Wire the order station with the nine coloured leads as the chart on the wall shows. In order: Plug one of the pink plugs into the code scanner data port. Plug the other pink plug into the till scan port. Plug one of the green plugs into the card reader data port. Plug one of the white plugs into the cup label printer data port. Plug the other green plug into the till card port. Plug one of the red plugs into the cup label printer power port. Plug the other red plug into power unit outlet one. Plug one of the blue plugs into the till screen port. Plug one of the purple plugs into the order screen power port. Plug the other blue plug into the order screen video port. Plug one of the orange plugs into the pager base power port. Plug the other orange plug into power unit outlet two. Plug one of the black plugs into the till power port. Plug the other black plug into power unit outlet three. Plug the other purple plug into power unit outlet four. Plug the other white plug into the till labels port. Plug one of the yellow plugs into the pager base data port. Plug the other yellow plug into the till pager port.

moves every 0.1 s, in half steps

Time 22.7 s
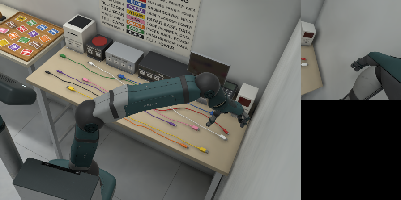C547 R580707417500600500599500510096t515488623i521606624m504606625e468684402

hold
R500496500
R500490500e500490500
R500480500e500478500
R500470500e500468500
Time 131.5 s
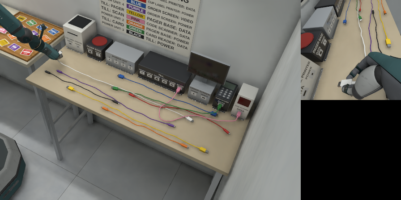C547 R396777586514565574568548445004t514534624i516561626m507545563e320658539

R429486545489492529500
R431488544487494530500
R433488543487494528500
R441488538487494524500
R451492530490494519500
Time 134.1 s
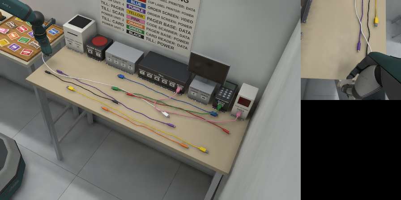C547 R378779590473580554536560429004t515534624i515561626m507544565e320663546

R507498495 B495500500
R511498494 B495500500
R512500493 B493500500
R514500493 B492500500
R514500493 B491500500
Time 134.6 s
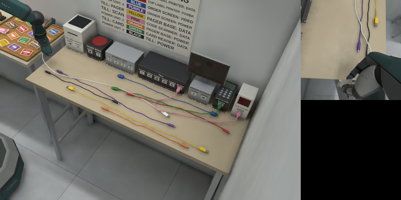C547 R378779590473580554536560429004t515534624i515561626m507544565e319664546

R518500491 B490500500
R519500489 B488500500
R521500488 B487500500
R523498487 B486500500
R525500487 B486500500
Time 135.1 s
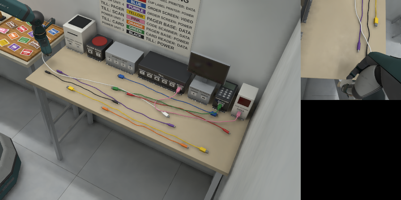C547 R378779591473580554536560429004t515534624i516561626m507544565e316666548

R525500487 B485500500
R525500487 B485500500
R527498486 B484500500
R529500485 B484500500
R529500485 B483500500
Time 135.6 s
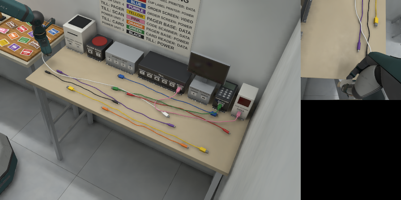C547 R378779591473580554536560429003t515534624i516561626m507544565e312670549

R529500485 B483500500
R528500483 B483500500
R529500485 B483500500
R531500485500502500500 B483500500
R529500485 B484500500
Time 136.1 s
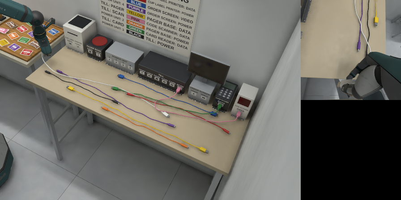C547 R378779591473580554536560429003t515535624i516561626m507544565e307675551

R527498486 B484500500
R526500484 B484500500
R527500486 B484500500
R525500487 B485500500
R523500487 B486500500
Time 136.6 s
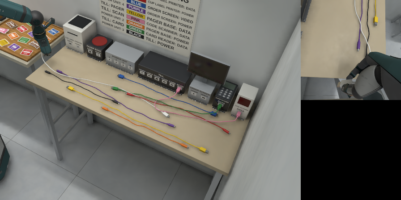C547 R377778591473580554536560429003t515535624i516561626m507544565e303681553

R521500488 B487500500
R522500490 B488500500
R520500491 B489500500
R517500489 B490500500
R514498491 B491500500
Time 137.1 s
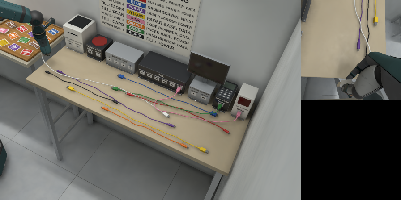C547 R377779591473580554536560429002t515535624i516560625m507544565e300686555

R512500493 B492500500
R513500495 B493500500
R509500495 B495500500
R507500495 B496500500
hold
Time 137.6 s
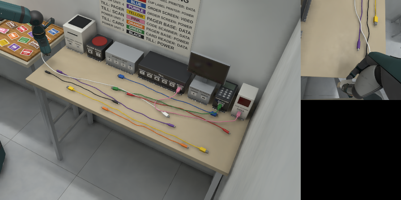C547 R377779591473580554536560429002t515535624i516560625m507544565e298690555

R502500499
hold
hold
hold
hold
hold
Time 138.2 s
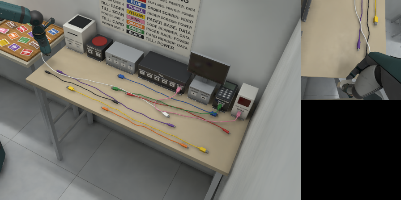C547 R377779591473580554536560429002t515535624i516560625m507544565e298690555

hold
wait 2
R505494502505498485500
R510488505509496471500
R515490505512496462500
R519500506514496457500t500507498i501492498
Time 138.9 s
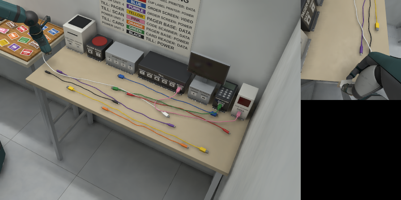C547 R380777592486580558548557433002t515535624i516560625m507544565e295680555

R524506506514496457500t500508498i501491498m500501499
R524508508513496455500t501510497i502490497m500501498
R525510510513496455500t501511497i502489497
R526510514513496455500t501512496i502488496
R530514519513496455500
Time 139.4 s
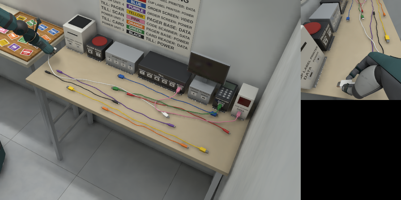C547 R388779596516572567571539441002t514536624i516559626m507545564e293675554

R532518525513496455500m500500499
R534524535512494457500t502512497
R535526543511494460500
R531524540510494464500
R526520531509496471500
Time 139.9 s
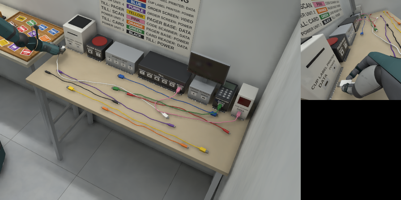C547 R396783604534557575584518448002t515536625i516559626m507545563e296689558

R515512518505498483500
hold
Rt501511497i501491497
Rt501507498i501494498
Rt501506498i501495498m500500501
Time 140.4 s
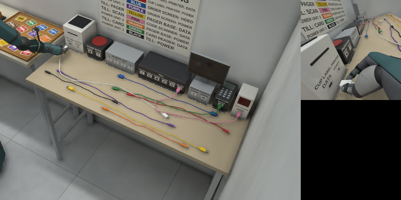C547 R399785608539551577586510450002t515535625i516559626m507545563e297693559

Rm500500502
hold
Rm500499502
hold
hold
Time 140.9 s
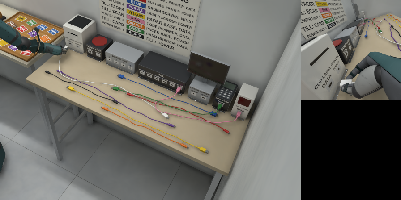C547 R399785608539551577586511450002t515535625i516560625m507544565e297694559

hold
hold
hold
hold
hold
hold
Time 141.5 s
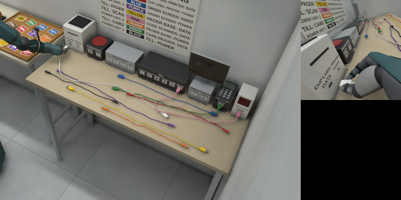C547 R399785608539551577586511450002t515535625i516560625m507544565e297694559

hold
hold
hold
hold
hold
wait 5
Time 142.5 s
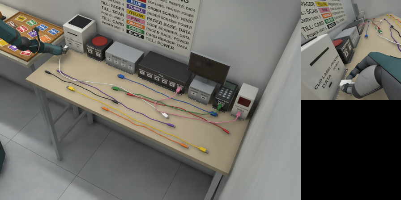C547 R399785608539551577586511450002t515535625i516560625m507544565e297694559

hold
hold
hold
hold
hold
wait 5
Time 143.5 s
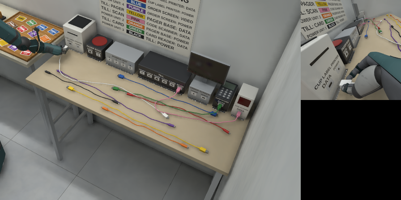C547 R399785608539551577586511450002t515535625i516560625m507544565e297694559

hold
hold
hold
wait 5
Ri500495499
hold
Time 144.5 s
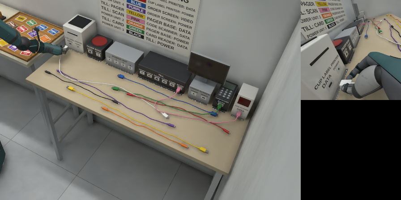C547 R399785608539551577586511450002t515535625i516560625m507544565e297694559

hold
hold
hold
hold
hold
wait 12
